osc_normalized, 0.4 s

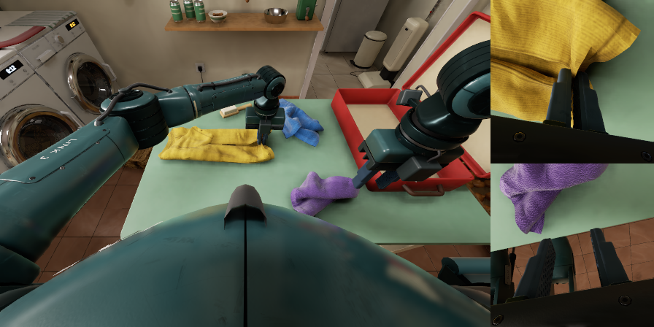R 283 -245 182, 0 1 -100, -1 -100 -1, 37. L 524 -55 38, 2 2 -100, -2 -100 -2, 5. Base. Head 0 54. Camera 102 0 495, 58 0 -81, 0 -100 0

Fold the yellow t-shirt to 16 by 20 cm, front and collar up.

[0.000, 0.000, 0.000, 0.000, 0.000, 0.000, 0.33, 0.000, 0.059, 0.182, 0.000, 0.000, 0.000, 1.00, 0.000, 0.000, 0.000, 0.000, 0.000]
